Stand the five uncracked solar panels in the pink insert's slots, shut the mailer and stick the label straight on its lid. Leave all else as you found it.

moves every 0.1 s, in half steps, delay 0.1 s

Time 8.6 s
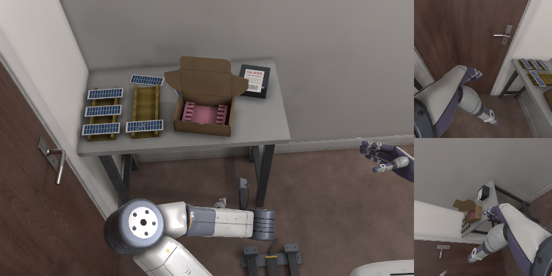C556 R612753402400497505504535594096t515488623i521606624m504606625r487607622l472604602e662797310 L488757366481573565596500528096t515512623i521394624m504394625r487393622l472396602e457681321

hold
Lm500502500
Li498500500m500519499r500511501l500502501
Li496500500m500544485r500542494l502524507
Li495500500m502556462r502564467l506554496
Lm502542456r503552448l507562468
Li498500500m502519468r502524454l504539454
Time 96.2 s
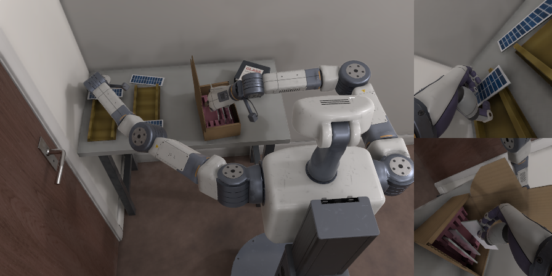C556 R498788481488586549403500476000t514541624i523554625m506554625r490543556l478542551e608741467 L381810516479598502506503400030t516484608i516422608m506456574r490460566l479461560e442761428

R502518501e504518501 L500498500t501488498i502512497m500500497l501500497
R503516499501500503500e504512501 L500496500t501488496i502512495m500500497r500500497l501499497
R503518499e502510501 Lm500500497r500500497
R503514499 L500498500m500500497l500500497
R501510496 Li502511497m500500497r500500497l500500498
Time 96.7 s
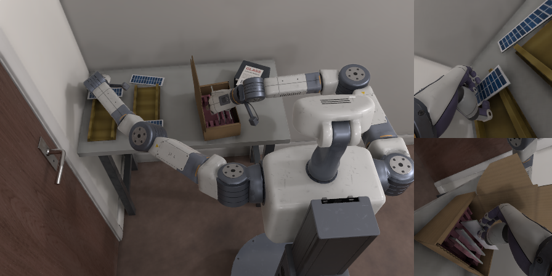C556 R499793481487586549403499476000t514541624i523554625m506554625r490543556l478542551e609745467 L381809516479598502506503400027t516482607i516424607m506456569r490460561l479460555e442761428

R500506494498500499500 L500496500
R500506494 L500496500m500500497r500499497l500499498
R500504500494500498500 L500496500
R499504504490500499500 L500496500i501512496m500500497l500499498
R500504506488500498500 L500496500r499499498
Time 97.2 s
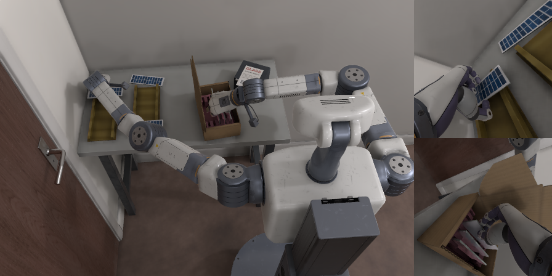C556 R499794480488588546403499476000t514541624i523554625m506554625r490543556l478542551e609746467 L381808516479598502506503400027t516482607i516423608m506456565r491459558l479460552e442760428

R499508504490500499500
R499510502494500498500 Lm500499499l500499499
R499514502 L500498500
R499516502 Lr500498499
R499516502
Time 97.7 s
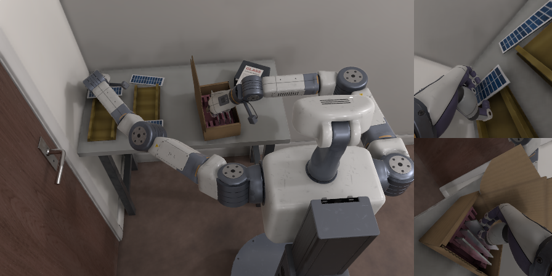C556 R498797481489590541403499476000t514541624i523554625m506554625r490543556l478542551e608748467 L381808516479598502506503400027t516482607i516423607m506455563r490459556l478459551e442760428

R499514502
R500512500
R500508500
hold
hold
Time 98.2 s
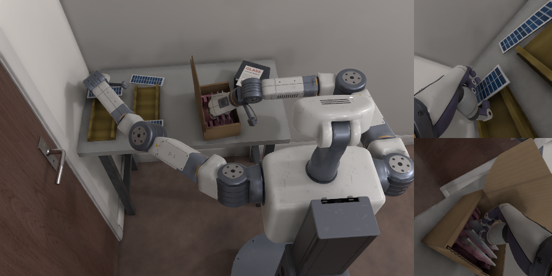C556 R498800481489590541403499476000t514541624i523554625m506554625r490543556l478542551e608750467 L381808516479598502506503400027t516482607i516423607m506455563r490457556l478458551e442760428

Rt501510496i499494498m500494497 L500498500
Rt500499500i500499500m500499500 L500492500
Rt500498500i500502500m500502500 L501482498
R500500500t500497500i500505500m500505500 L501470498500502500500
R500494500 L508452496501506498500
R500488500i500502500m500502500 L517432493504510495500
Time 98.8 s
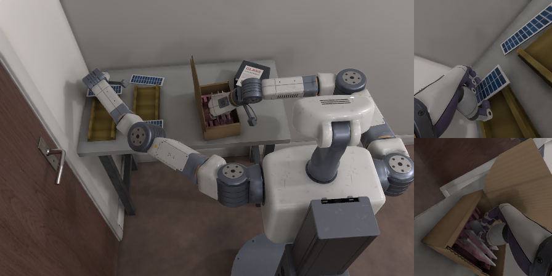C556 R498800481489590541403499476004t514538624i523557625m506557625r490543556l478542551e608750467 L382803516479598502505503400027t516482607i516423607m506455563r490457556l478458551e441758427

R500474500t500497500 L535418485506520489500
R501460498499500502500r500499502l500500503 L550414479510530484500
R505442498500502506500t501498500r500498506l501498505e514468503 L562414480510534482500e475488462
R513426498499504510500t501494500i500506500m500506500r500498505l500499503 L568416482510534482500e478484471
R526412499499506521500r500497504l501498505 L571416485509534482500
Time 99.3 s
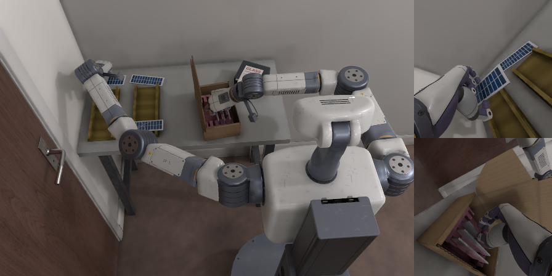C556 R499792481488590541403497477008t514535624i523558625m506558625r490542558l478541554e609746467 L392785513489599511487510401027t516482607i516423607m506455563r490457556l478458551e435757418

R536404494498508531500m501505500r500498503 L574418488509536482500
R539400491498510535500r500499503 L578416489510536484500
R537398486497512537500t500499500l500500502 L580420490510534484500
R534398482497512537500r500500502 L581424488509532482500
R533400480497512537500r500501501e557500495 L582428489509534482500
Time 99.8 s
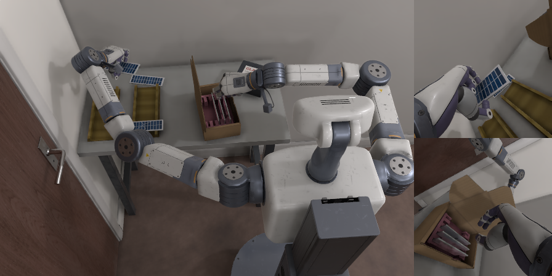C556 R507764478466584542406469486019t515530624i523564625m507564625r490539564l479539559e628742468 L414761509510597520458523412027t516482607i516423607m506455563r490457556l478458551e434753417

R531402479497512537500r500501501 L586430492509534482500
R529402478497512537500r500501501 L587434493510534484500
R529402478497510537500 L589438489510534484500
R528404480498510535500 L591442488509534482500
R525422483498510529500 L594446487509534482500e512500519
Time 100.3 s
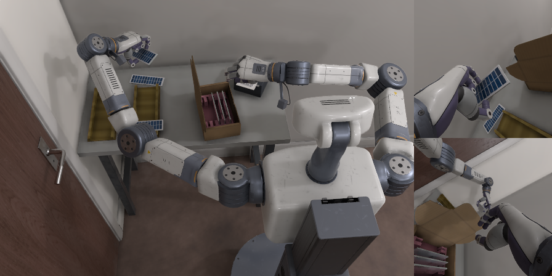C556 R513740473446571545419442495020t515530624i523564625m507564625r490540566l478539559e637744467 L434745507528593523439536429027t516482607i516423607m506455563r490457556l478458551e436752421

R517446489499508521500 L596452485509534482500e512504519
R508470494500504513500 L598460482509534482500e513514517
L598466480510534482500e515520522
L599474478510534482500e514522520
L600480474510536482500e519530519
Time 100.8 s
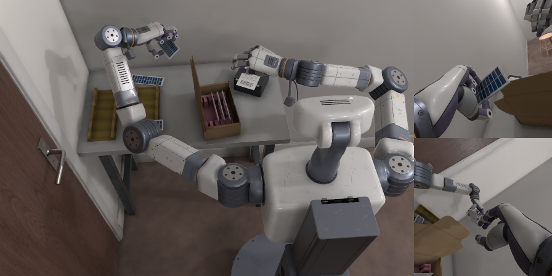C556 R517727471437562547430429500020t515530624i523564625m507564625r490540566l478539559e638747466 L460733503548586518428551453027t516482607i516423607m506455563r490457556l478458551e439754426

L602490468509536482500e520538520
L599498465509536482500e522544516
L599508461509536482500
L596516458510534482500
L593528452510534484500
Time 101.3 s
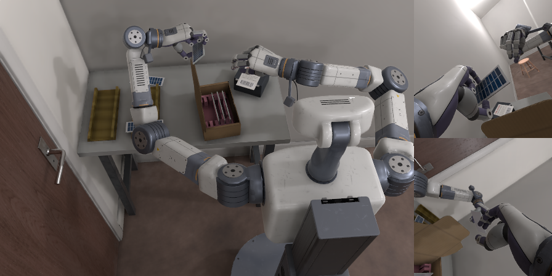C556 R517727471437562547429429500020t515530624i523564625m507564625r490540566l478539559e638747466 L490731493566575506427566485027t516482607i516423607m506455563r490457556l478458551e446767431

L587534452508532484500
L570532459507526487500
L549526469505518491500
L526514482502510494500
hold
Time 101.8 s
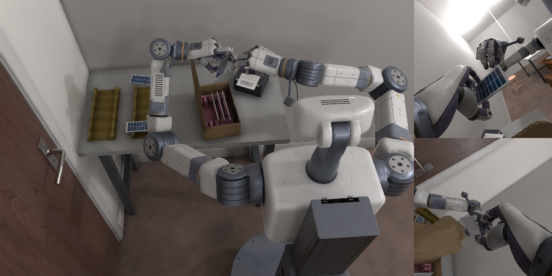C556 R517727471437562547429429500020t515530624i523564625m507564625r490540566l478539559e638747466 L507737483573568496432574504027t516482607i516423607m506455563r490457556l478458551e451778431

hold
hold
R494500500493506502500t500503500i500498500m500499500
R487500502489514502500t501510498i500495499m499495499r500500498l501500498
R480498502486518504500t500504499i500498499m500498499r499500500l501500500
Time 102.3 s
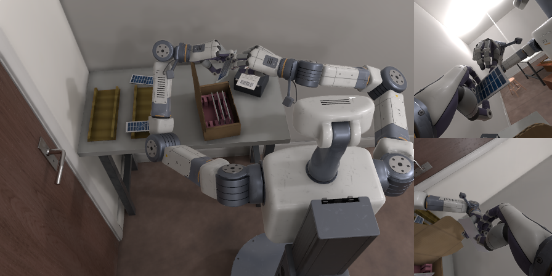C556 R516727471439564547430429506015t515533624i523563625m506563625r490540565l479539559e635748467 L509738482574567494433574505027t516482607i516423607m506455563r490457556l478458551e451779431

R478498501483520505500t501511497i499494498m500494498r500500498l500500498
R480502503486518504500t500495501i500501501m500501501r500500501l500500501
R481510506490514503500i501502501m500502501r500500501
R480516508t500499501i501501501m500500501r500500501l500500501
R482520509t500497501i500501500m500501500r500500501
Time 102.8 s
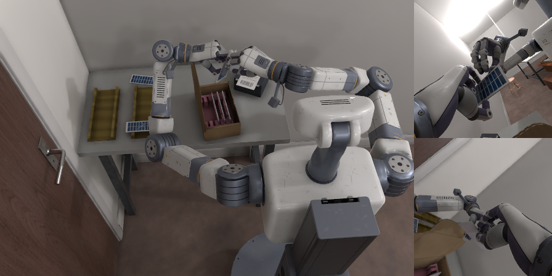C556 R511729472443567548434428522013t515533624i524562625m506562625r490540566l479539559e627749468 L508738482574567494433574505027t516482607i516423607m506455563r490457556l478458551e451779431

R487516508t500505499i499497499m500497499r500500499
R492510506t499498500i500499500m500500501r500500501
R497504501500500500500i500500501m500500501
R500502500t500497501r500500501
Rt500503501i500496500m500495500
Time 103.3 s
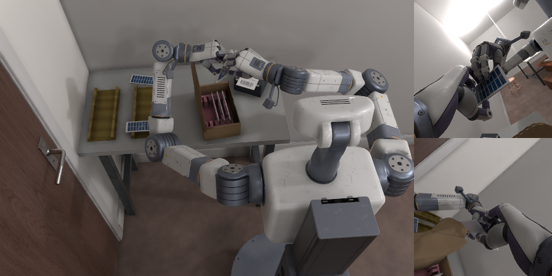C556 R509732473443567548434428522013t515533624i523561626m506561626r490540566l478539559e624751468 L508738482574567494433574505027t516482607i516423607m506455563r490457556l478458551e451779431

Ri500494500m500494500
Rt500505500i500494500m500494500
Rt500506500i500494500m500494500
Rt500505500i500494500
Rt500501499i500498499m500498499
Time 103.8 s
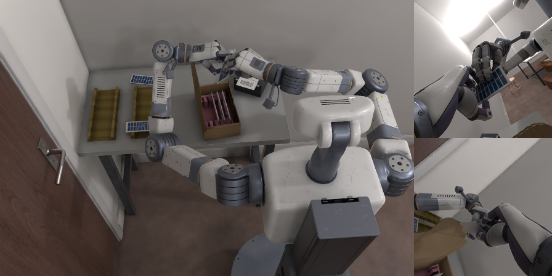C556 R509732473443567548434428522001t515538625i524554626m506554626r490540566l478539559e624751468 L508738482574567494433574505027t516482607i516423607m506455563r490457556l478458551e451779431

Rt501509496i499495497m499495496r500500499
Rt502518492i498492496m499492495r500500497l501500497
Rt503524490i497490496m499489494
Rt503522491i497490496r500500497
Rr500500497l501500498
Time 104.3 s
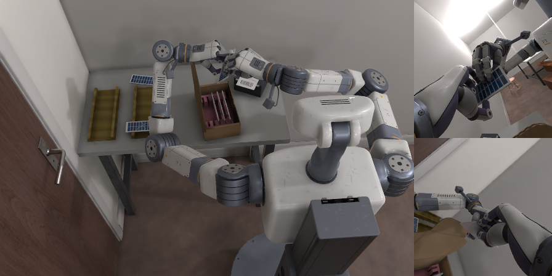C556 R509732473443567548434428522000t515540624i523553625m507553625r490540563l479539557e624751468 L509738482574567494433574505027t516482607i516423607m506455563r490457556l478458551e451779431

Ri498489495r500500497l500500498
Rr500500497l500500498 Lt500495499i501507499
Rr500500497l500500498 Lt499500500i500501500
Lt500502501i500498501
Ri497490496r500501497l500501498 Lt499504503i499496504
Lt498506505i499495506m500501503r500501502l500501501
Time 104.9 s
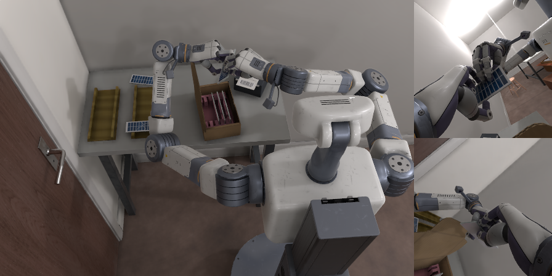C556 R509732473443567548434428522000t515539624i524552625m507553625r490540559l479540553e624751468 L508738482574567494433574505031t516484608i516421609m506455563r490457556l478458551e451779431

Lt498506505i499496506m500501507r500503503l501503503
Rt502521491r499501499l500501499 Lt500503503i500499502m500502507r500501505l501502505
Lt500500501m500500507r500501503
Li500501499m500500505r500499505l500500503
Rr500502499l500501499 Lt500499499r500501505l500499503
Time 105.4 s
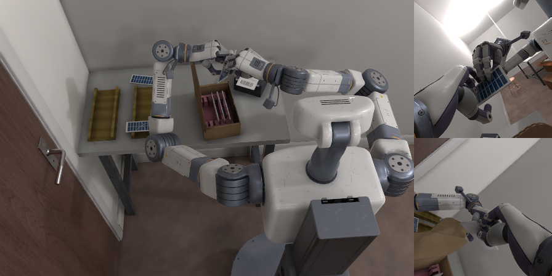C556 R509732473443567548434428522000t515540624i523553625m507553625r490541557l478541552e624751468 L508738482574567494433574505036t515489613i515418614m506457572r490459561l479461556e451779431

L495496502r500501505l500500503
L485488507m500500501
R503504497 L469476515500498500500
R508508494 L453466524501494503500l500500501
R514520490502496494500 L435464532501486504500t500505508i500492511e480450503
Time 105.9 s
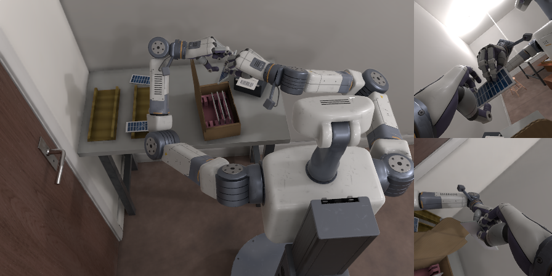C556 R509732473443567548434428522000t515540624i523553625m507553625r490543556l478542551e625752468 L503734485574567496433574504036t515488612i515418614m506457574r490460566l478461559e451775433

R520536486503492486500 L420472541499476508500t499510512i500490512
R518552485505488480500e535492498 L411486549499468508500t500508511
R512564491507484475500 L409502555499462508500t500505505
R499572502508480471500 L412520558499460510500t503501501
R486576510509478469500 L415536559500460511500t502502500
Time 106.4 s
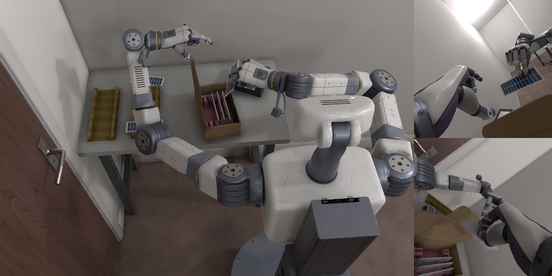C556 R513744470450573546422439512000t515540624i523553625m507553625r490543556l478542551e631751467 L483731496569571512430570487050t515497624i515408625m506457574r490460566l478461559e445766431

R473578516509480469500 L422550557501462509500t500501500
R465578521509480469500 L427560557499462508500t498501500
R459578526509480469500 L434566555500464506500
R456574529508480471500 L439572553500464506500
R456572527509480469500 L443578554500464506500
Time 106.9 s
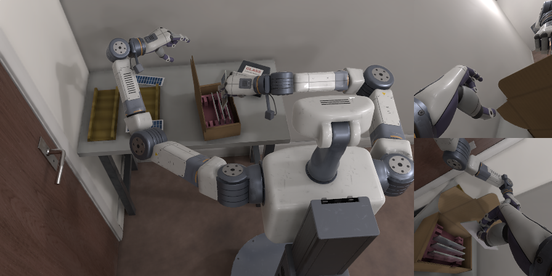C556 R504767476464582544407465490000t515540624i523553625m507553625r490543556l478542551e625746468 L462748513555576534434564461052t515499624i515408626m506457574r490460566l478461559e441767425

R459564526509480469500 L445580553500466506500
R467552520507482475500 L448580550501468504500e497522484
R478536515505486480500 L448582550501466504500
R488520509505492487500 L448582550501466504500
R494508504502496494500 L452582551501468504500
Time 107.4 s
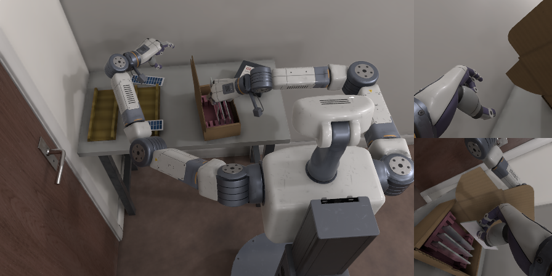C556 R497779481475586544404484476000t515540624i523553625m507553625r490543556l478542551e615742468 L448767526540578547445562444052t515499624i515408626m506457574r490460566l478461559e441772422

L450582552501466503500
L447578553501466503500
R501498498 L445576555501466503500
L442574556501464503500
L448564550501468503500
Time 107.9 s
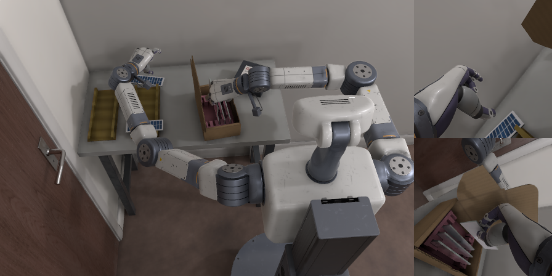C556 R497779481476586544404486475000t515540624i523553625m507553625r490543556l478542551e613742468 L434787540523579557462561431052t515499624i515408626m506457574r490460566l478461559e445777425

L456548540501474503500
L471526528502482501500
hold
hold
hold
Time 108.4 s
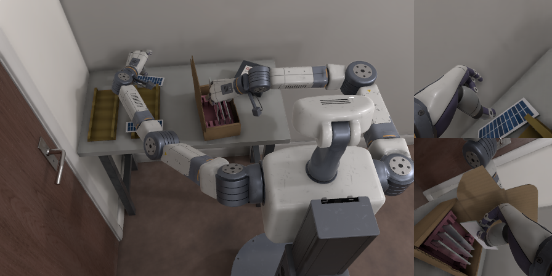C556 R497779481476586544404486475000t515540624i523553625m507553625r490543556l478542551e613742468 L425796547513578561474562426052t515499624i515408626m506457574r490460566l478461559e451777431

hold
R498506499 L499514497499500502500
R494512498501502503500 L498528495
R492516499501502504500 L499534496
R490516499501500504500 L499526496
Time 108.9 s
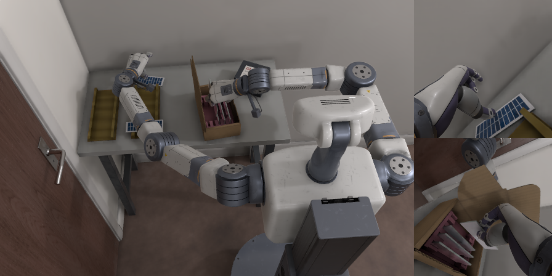C556 R496781481475586545404484476000t515540624i523553625m507553625r490543556l478542551e613744468 L425800546512579561473561426052t515499624i515408626m506457574r490460566l478461559e451778431

R492516497501500504500t502520492m499491495 L501520498
R492516497502502505500e500510500 L504514499
R491518497501502504500 L512512502
R490518499501500504500 L518512502t501503500
R490518499501500504500 L525510502t502505500
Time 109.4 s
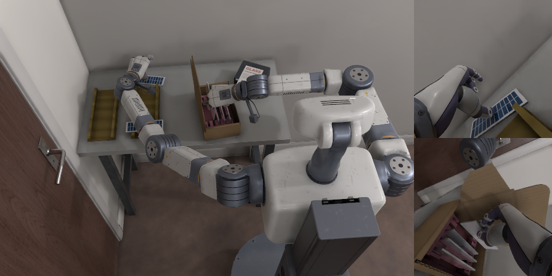C556 R494785480472584546405481476000t515540624i523553625m507553625r490543556l478542551e612747468 L427803546512579561473561426048t513495625i515408626m506457574r490460566l478461559e451781430

R492518499501502504500 L531510502e495518483
R490518499501502504500 L537510503t503507500
R490518499501502504500 L542510502t503508499
R490516499501500504500 L547510504500502500500t504508499
R492516499501500504500 L549510505t504509499
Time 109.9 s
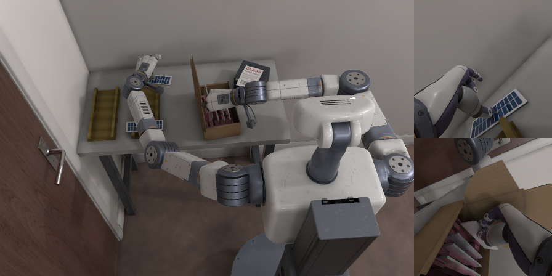C556 R491789479469583547405477477000t515540624i523553625m507553625r490543556l478542551e611752467 L436802547512579561473561426049t514496624i515408626m506457574r490460566l478461559e450785425

R492518499 L547512506
R494516500 L541512504t504508499
R496514499 L535510504t504509499
R498510499 L527504501
R499508497 L517490500496498501500
